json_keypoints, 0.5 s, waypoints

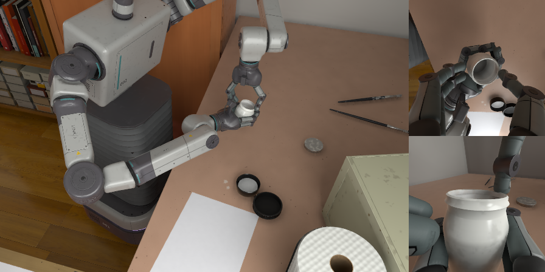R 581 91 898, 46 88 -12, 88 -47 -3, 0, tips 0 -9 140, 12 3 141, -12 -1 141. L 551 52 952, -2 0 -100, 99 14 -2, 59, tips 0 48 145, 12 -29 146, -12 -28 147. Camera 919 -801 1728, -36 60 -71, 85 53 1
{"right": {"points": [525.0, -14.3, 913.2, 572.0, 95.6, 898.8, 589.6, 86.2, 898.2], "thumb": [0.0, -8.8, 140.4], "index": [11.5, 3.4, 141.1], "middle": [-11.5, -1.3, 140.6]}, "left": {"points": [553.8, 52.0, 1071.5, 590.7, 57.3, 950.7, 512.0, 46.4, 952.3], "thumb": [0.0, 48.1, 145.2], "index": [11.5, -28.7, 146.4], "middle": [-11.5, -28.2, 146.9]}}

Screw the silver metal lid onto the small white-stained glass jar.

{"right": {"points": [525.3, -14.8, 914.0, 571.9, 95.4, 899.5, 590.0, 85.7, 898.9], "thumb": [0.0, 11.6, 128.8], "index": [11.5, -8.1, 137.0], "middle": [-11.5, -12.9, 134.9]}, "left": {"points": [553.5, 52.2, 1070.8, 584.4, 56.8, 950.0, 516.9, 47.5, 951.6], "thumb": [0.0, 45.8, 145.3], "index": [11.5, -19.4, 146.4], "middle": [-11.5, -17.0, 146.9]}}
